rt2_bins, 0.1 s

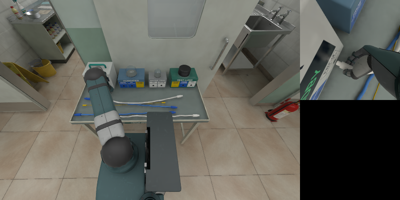R 359 -623 42, 66 -33 -67, -70 5 -71, 16, tips 15 30 124, 24 61 125, 6 61 125. Base. Head -90 54. Camera -60 100 885, 0 -58 -81, -100 0 0

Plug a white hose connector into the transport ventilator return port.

0 128 126 128 128 128 127 253 128 128 128 128 128 128 128 128 128 128 128 128 128 128
